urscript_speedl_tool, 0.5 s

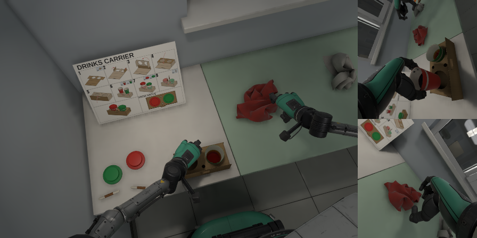R 333 864 436, 3 96 29, -47 -24 85, 31, tips 16 15 107, 16 78 108, 6 43 74, -10 40 66, -21 39 60. L -18 887 266, -20 92 32, -72 8 -69, 65, tips 14 -7 124, 24 -87 125, 6 -88 125, -10 -43 56, -22 -42 51. Base. Camera 1035, -5 90 42, 100 5 0

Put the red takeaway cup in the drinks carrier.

speedl(in_tool([0.000, 0.000, 0.000, 0.00, 0.00, 0.00]), a=5) # right
rq_move(174) # right
set_thumb([0.000, 0.000, 0.000]) # right
set_index([0.000, 0.000, 0.000]) # right
set_middle([0.000, 0.000, 0.000]) # right
set_ring([0.000, 0.000, 0.000]) # right
set_little([0.000, 0.000, 0.000]) # right
speedl(in_tool([0.014, -0.008, -0.005, 0.01, 0.00, 0.04]), a=5) # left
rq_move(122) # left
set_thumb([0.000, 0.000, 0.000]) # left
set_index([0.000, 0.000, 0.000]) # left
set_middle([0.000, 0.000, 0.000]) # left
set_ring([0.000, 0.000, 0.000]) # left
set_little([0.000, 0.000, 0.000]) # left
set_base([0.000, 0.000, 0.000])
